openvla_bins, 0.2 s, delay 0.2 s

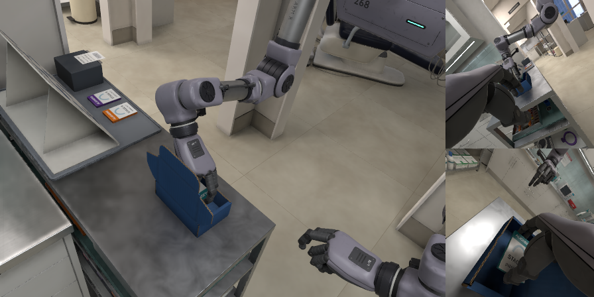R -68 92 810, -24 76 60, 69 57 -45, 85, tips 14 -4 124, 25 95 126, 5 96 125, -12 42 57, -28 39 52. L 194 221 688, -50 36 79, 57 82 -1, 44, tips 15 -17 125, 23 -76 125, 5 -76 125, -11 -40 66, -27 -38 59. Base. Camera 697, 15 -72 -68

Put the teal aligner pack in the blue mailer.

126 138 137 128 128 128 187 128 128 128 128 128 128 128 128 128 128 128 128 128 128 128 128 128 128 128 128 128 115 128 128 128 128 128 128 128 128 128 128 128 128 128 128 128 128 128 128
